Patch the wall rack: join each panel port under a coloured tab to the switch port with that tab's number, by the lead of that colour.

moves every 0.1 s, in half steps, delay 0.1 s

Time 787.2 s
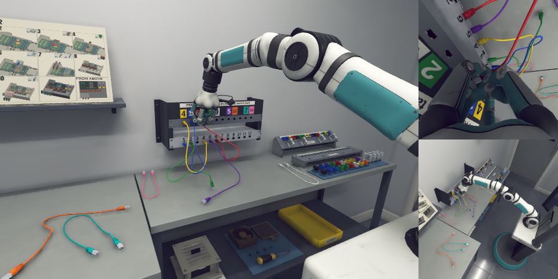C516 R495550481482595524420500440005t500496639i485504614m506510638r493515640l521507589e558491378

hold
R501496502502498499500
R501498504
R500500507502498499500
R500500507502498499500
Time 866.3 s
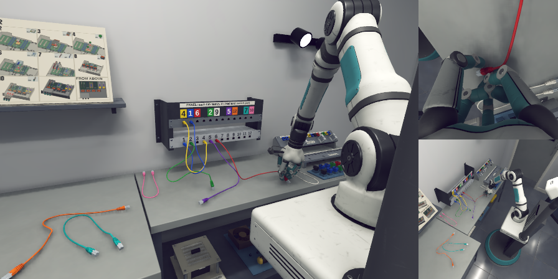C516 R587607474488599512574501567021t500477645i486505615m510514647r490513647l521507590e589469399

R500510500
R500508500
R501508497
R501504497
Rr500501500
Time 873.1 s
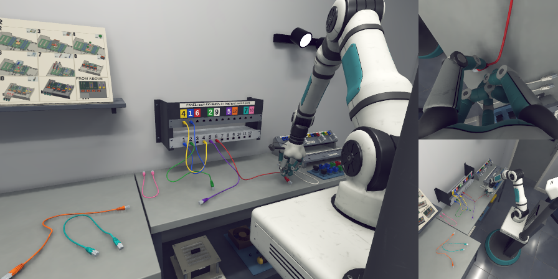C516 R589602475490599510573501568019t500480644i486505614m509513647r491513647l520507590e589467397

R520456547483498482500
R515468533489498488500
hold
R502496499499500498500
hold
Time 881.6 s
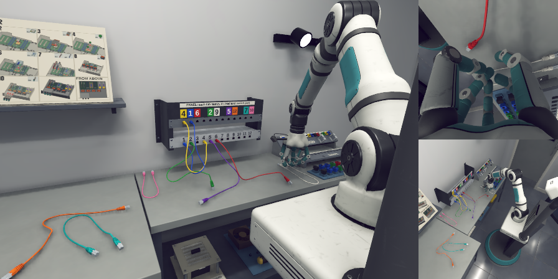C516 R597595480500600500581500559022t500481633i528491652m511515632r489515633l504502643e589469400

Ri482506491l505501495
Ri483506490l505501495
Ri483506489l506501494
Ri484507489l507500494
Ri485508488l507499493
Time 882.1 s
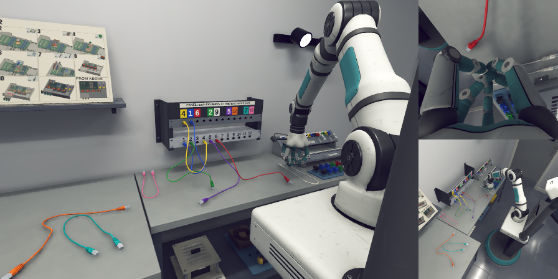C516 R597595480500600500581500559023t500481633i509494644m512516633r489515633l507506638e589469400

Ri486509488l506498493
Ri486509487l506498493
Ri486509487l506498493
Ri487509487l507499492
Ri487510487l508499491
Ri487510487l508499491
Rl508499491
Ri487510487l508499490
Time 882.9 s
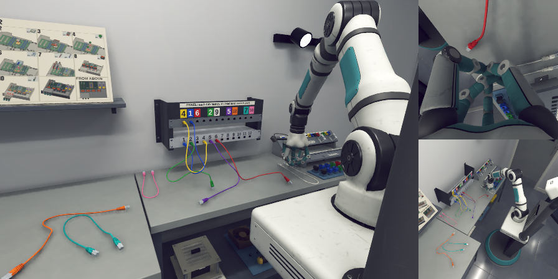C516 R597595480500600500581500559024t500481632i500495638m512518633r489515633l509507632e589469400

Rl509499490
Rl509499490
Ri487510487l509500489
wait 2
Ri487510486l510500488
Rt500497503i499506498m501500501l499496500
Rt500485507i551489517m500498500r501498499l450480523
Rt500483505i606472498m500498501r500500499l395462510
Rt500491498i607471486m499497501l384459494
Rt500502494r500501500
Rt500508495
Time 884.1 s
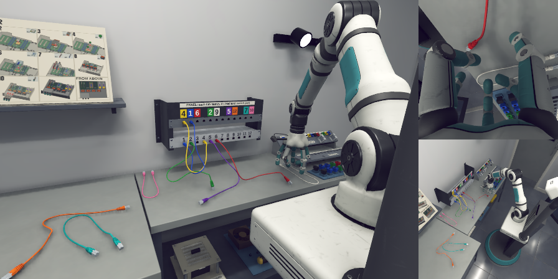C516 R597595480500600500581500559032t500467638i564479654m512517632r489515632l445483655e589469400

Rt500506498
Rt500504500
Rt500505500
Rt500506500
Rt500503499m499499499r500499500
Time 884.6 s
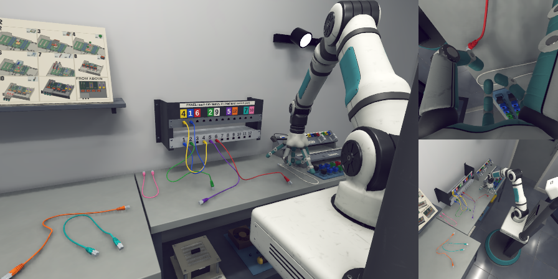C516 R597595480500600500581500559025t500475633i613464629m511515633r489515632l388463630e589469400

Rt500508494i496501503m495494494r504494495l502501502
Rt500502500i500499500m500501500r499500500l500500499
Rt500503499i499500501m499498499r501498499l501500501
Rt500499503i502499498m503503503r498503503l498499498
Ri501500498l500500499
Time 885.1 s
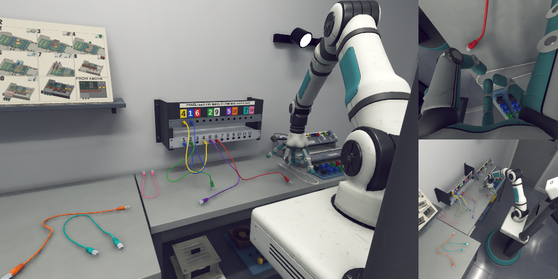C516 R597595480500600500581500559018t500482631i612463630m509513631r490513631l389464630e589469400

Ri495502504l504501503
Ri485505511l512504510
Ri484505512l508503507
Ri488504508l518506512
Rl519506511
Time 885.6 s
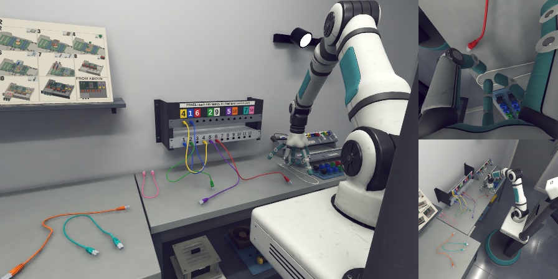C516 R597595480500600500581500559021t500481633i601467638m511515633r489515633l399467639e589469400

Rl519506510
Rl520506508
Rl520507507
Rl521507505
Rl521507504
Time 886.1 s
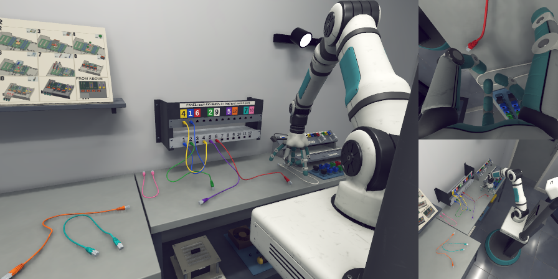C516 R597595480500600500581500559021t500481633i595469641m511515633r489515633l423475652e589469400

Rl521507502
Rl521507501
Ri496501502l521507499
Ri489504504l521507498
Ri480507508l521507496
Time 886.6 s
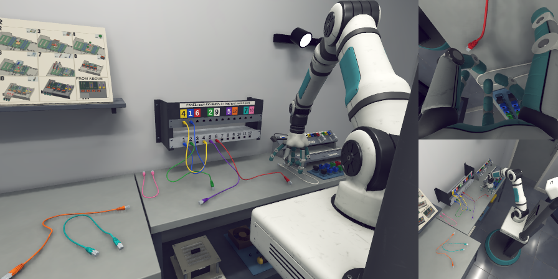C516 R597595480500600500581500559021t500481633i595469642m511515633r489515633l457486656e589469400

Ri480507507l520507495
Rt500499500i480506505l520506493
Ri480506504l519506492
Ri480507502l519506491
Ri480507501l518506489
